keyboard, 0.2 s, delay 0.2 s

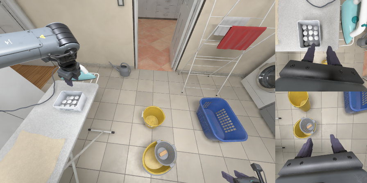R 501 693 -55, -2 94 34, 100 0 5, 60. L -369 423 378, -37 92 10, 27 0 96, 40. Base. Head 7 54. Camera 1493, 0 81 58, 100 0 0

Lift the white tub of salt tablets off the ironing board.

R> a3 f15 s6 e1 L> a15 f30 w2 q5 j1
